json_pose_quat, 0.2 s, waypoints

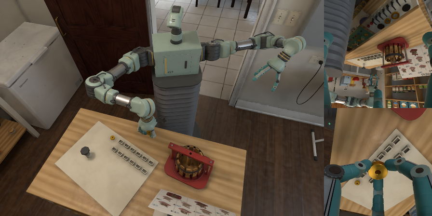R 475 -196 263, 0 0 -100, 87 -50 0, 24, tips 0 -20 146, 18 10 146, -17 10 146. L 257 467 362, 22 -54 -82, 65 71 -29, 142, tips 0 82 147, 71 -41 147, -71 -41 147. Base. Camera 1045 -133 1279, -58 1 -81, 8 100 -4
{"right": {"position": [0.475, -0.196, 0.263], "rotation": [0.000, 0.865, 0.501, -0.003], "gripper": 0.024, "thumb": [0.000, -0.020, 0.146], "index": [0.018, 0.010, 0.146], "middle": [-0.017, 0.010, 0.146]}, "left": {"position": [0.257, 0.467, 0.362], "rotation": [0.199, 0.308, 0.902, -0.229], "gripper": 0.142, "thumb": [0.000, 0.082, 0.147], "index": [0.071, -0.041, 0.147], "middle": [-0.071, -0.041, 0.147]}, "base": [0.000, 0.000, 0.000]}

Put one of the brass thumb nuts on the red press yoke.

{"right": {"position": [0.515, -0.118, 0.266], "rotation": [-0.001, 0.727, 0.686, 0.000], "gripper": 0.010, "thumb": [0.000, -0.004, 0.138], "index": [-0.001, -0.002, 0.135], "middle": [0.002, -0.002, 0.135]}}
